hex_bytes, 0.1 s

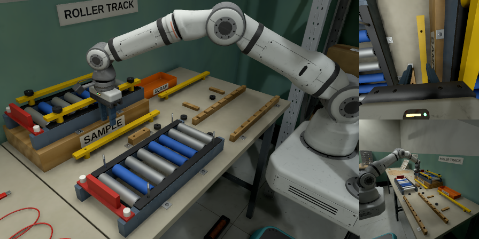R -230 505 812, -2 100 2, -77 -2 64, 36. Base. Camera 622, 1 52 85, 100 -2 0

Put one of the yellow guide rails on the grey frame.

74C81487D7A6800806ABC800800800
